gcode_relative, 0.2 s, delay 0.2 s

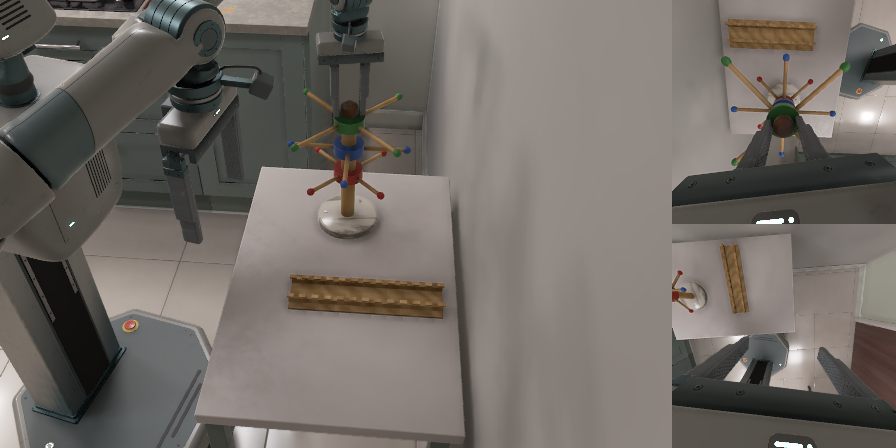R 498 -156 483, 0 0 -100, 0 -100 0, 128. L 545 357 319, 0 0 -100, -92 -40 0, 44. Base. Camera 861 -749 1082, -22 69 -69, 95 30 0

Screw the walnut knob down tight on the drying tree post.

T2 G91 G1 X-0.2 Y-0.4 Z-0.2 A-0.1 B0.1 C0.2 S4.4
